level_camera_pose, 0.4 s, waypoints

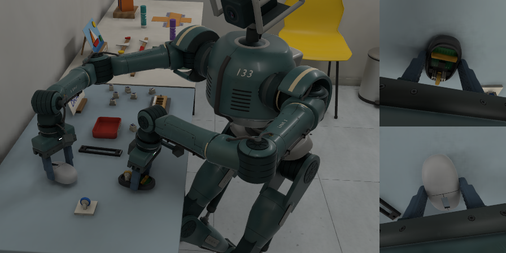R -341 767 1025, 5 100 -3, -57 1 -82, 57. L -119 785 1011, -19 98 7, -37 -1 -93, 58. Base. Camera 1585, 1 52 86, 100 -3 0
R415692506505600497443501418057 L470696503481598507463499407058 B500500500

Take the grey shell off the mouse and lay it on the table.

R415697506505600497443500418053 L470697503499600500463499407054
